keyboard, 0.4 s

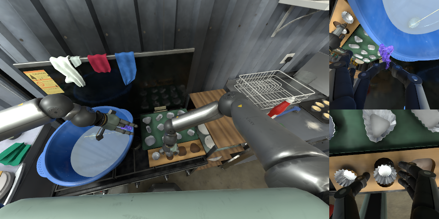R 32 784 263, 0 100 0, 98 -1 20, 66, tips 0 -43 145, 23 41 147, 0 41 147, -23 41 147. L -233 525 335, 26 86 43, -85 -1 53, 0, tips 0 17 145, 23 -78 145, 0 1 146, -23 -78 145. Base. Head -2 50. Camera 1519, 0 77 64, 100 0 0

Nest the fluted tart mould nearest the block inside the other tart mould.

R> f2 x5 thumb 0 5 0 index 0 -4 0 middle 0 -4 0 ring 0 -4 0
